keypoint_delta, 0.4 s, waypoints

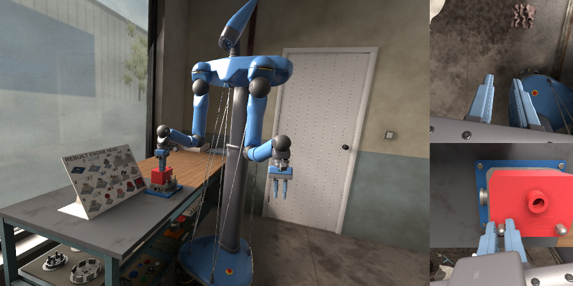R -282 377 1152, 0 100 0, 13 0 99, 13. L 305 343 812, 5 98 -17, -91 11 39, 24. Base. Camera 527, 1 17 99, 100 -8 0

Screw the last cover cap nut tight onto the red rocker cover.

R501499500497499485501499515 L499500501502499499502499499 B501500500
